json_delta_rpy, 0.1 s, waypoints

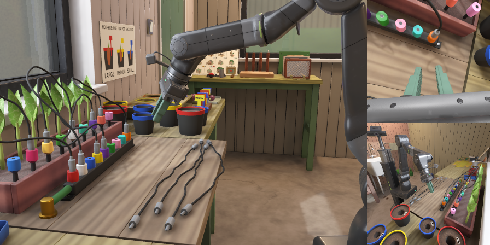R 573 -301 107, 45 -20 -87, 12 -95 29, 24. Base. Camera 522 716 314, -2 -98 -22, -100 2 0

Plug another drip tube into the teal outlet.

{"arm": {"position": {"x": -16.1, "y": 6.0, "z": -3.1}, "rotation": {"roll": -5.5, "pitch": 12.0, "yaw": 5.9}}, "base": {"forward": 0.2, "left": 0.1, "turn_left": 0.0}}
